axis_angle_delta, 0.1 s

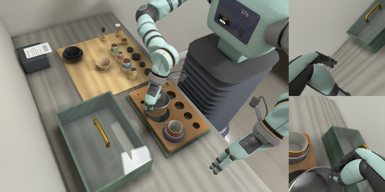R 515 81 884, -11 -8 -99, 86 49 -13, 0, tips 13 34 104, 18 43 105, 4 43 105. L 479 382 1000, 0 0 -100, -100 0 0, 81, tips 13 10 103, 18 -89 104, 3 -89 105. Base. Camera 815 417 1529, -37 -49 -79, -85 53 8

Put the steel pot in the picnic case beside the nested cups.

right position: -0.9 1.2 -1.9; rotation: 0.60 0.58 0.55 0.3; thumb: 0.5 3.1 -1.9; index: -0.2 -1.9 -1.1; middle: 0.0 -1.1 -0.6
left position: 0.0 0.0 0.0; rotation: 0.41 -0.91 -0.06 0.1
base: 0.0 0.0 0.0
